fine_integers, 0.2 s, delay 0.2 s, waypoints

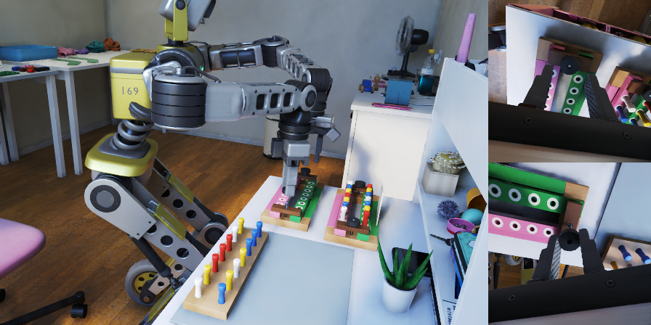R 337 -326 92, 0 0 -100, 9 -100 0, 25. L 416 -118 96, 0 0 -100, 94 -33 0, 42. Base. Camera 199 -1128 448, 4 94 -35, 100 -2 5
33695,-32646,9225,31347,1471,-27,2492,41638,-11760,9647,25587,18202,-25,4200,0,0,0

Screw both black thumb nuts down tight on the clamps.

33803,-32702,7378,31369,1323,-46,0,41661,-11747,6937,25570,18214,-16,4200,0,-1,2
